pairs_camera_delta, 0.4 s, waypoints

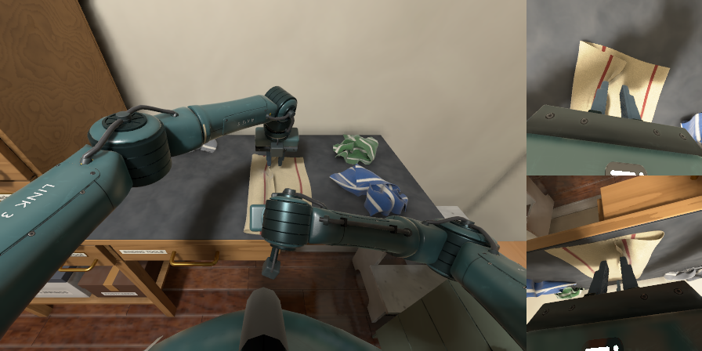R 32 92 495, 0 15 99, -100 1 0, 22. L 34 -43 645, -1 54 84, 100 1 0, 22. Base. Head 0 42. Camera 1291, 0 -74 -67

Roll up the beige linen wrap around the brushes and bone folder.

R: position x=-2 y=-14 z=-13 rotation rx=+0.5 ry=-0.1 rz=+0.0 | L: position x=-2 y=-15 z=-17 rotation rx=-0.1 ry=+0.0 rz=+0.0 | base forward=+0 left=+0 turn_left=+0.0
